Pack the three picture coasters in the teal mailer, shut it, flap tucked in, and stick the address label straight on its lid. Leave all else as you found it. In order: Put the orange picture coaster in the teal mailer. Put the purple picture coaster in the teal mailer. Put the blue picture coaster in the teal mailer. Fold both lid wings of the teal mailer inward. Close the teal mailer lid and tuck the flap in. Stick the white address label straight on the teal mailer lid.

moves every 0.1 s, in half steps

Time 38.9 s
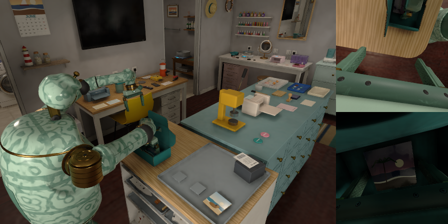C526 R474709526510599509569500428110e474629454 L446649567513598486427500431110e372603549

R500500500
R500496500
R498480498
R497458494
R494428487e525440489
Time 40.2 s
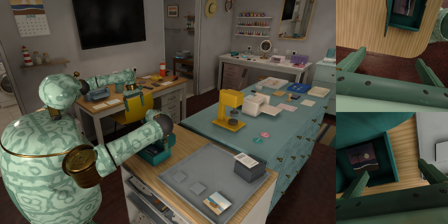C526 R490684501510599510567500426110e498605430 L446649567513598486427500431110e372603549

R570504416500504500500e543490421
R570504416498504500500
R569502419
R569504420498502500500
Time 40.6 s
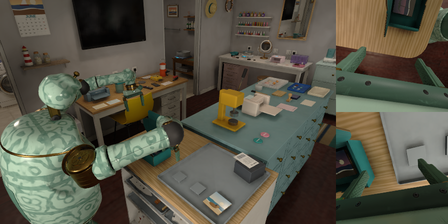C526 R504685486510599510566501425110e507604411 L446649567513598486427500431110e372603549

R569504420498504500500
R569504419
R569502419500502498500
R569502419500504498500
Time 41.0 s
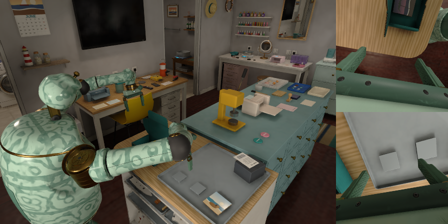C526 R519686468510599509565501424110e511606393 L446649567513598486427500431110e372603549

R569502420
R569504420498502500500
R569504419498504500500e497510436
R567502419e493506440
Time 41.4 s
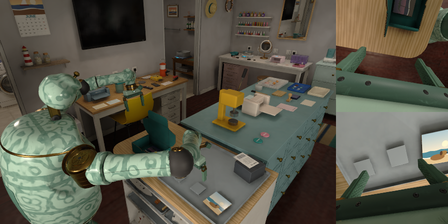C526 R534687451510599509563500423110e511609378 L446649567513598486427500431110e372603549

R569500420500504498500
R569502420
R567504421500502500500
R559502431500502500500
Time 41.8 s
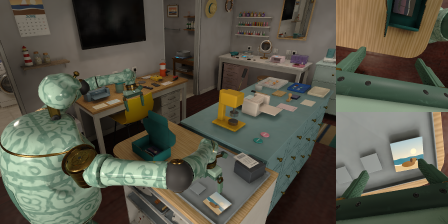C526 R551688431511599509561501421110e509612367 L446649567513598486427500431110e372603549

R547502443
R527500469
R508498490
R500498500
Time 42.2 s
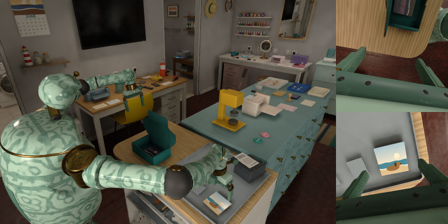C526 R558688423511599509561500421110e509614364 L446649567513598486427500431110e372603549

hold
R498500500500502500500
hold
R498512500
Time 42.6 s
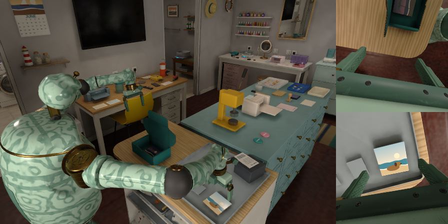C526 R557688424511599509560500420110e509613364 L446649567513598486427500431110e372603549

R498534500
R500554500
R500566500e505516517
R498562498
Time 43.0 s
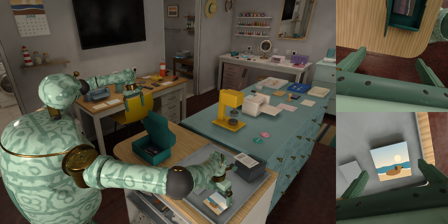C526 R557699424511599508560500420110e510617367 L446649567513598486427500431110e372603549

R498548500
R498536498
R498528498
R498518500
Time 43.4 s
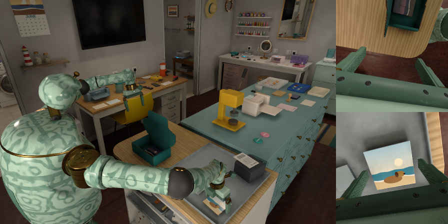C526 R557708424511599509560500420110e510620369 L446649567513598486427500431110e372603549

hold
hold
R500498498
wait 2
R500500500500498500481
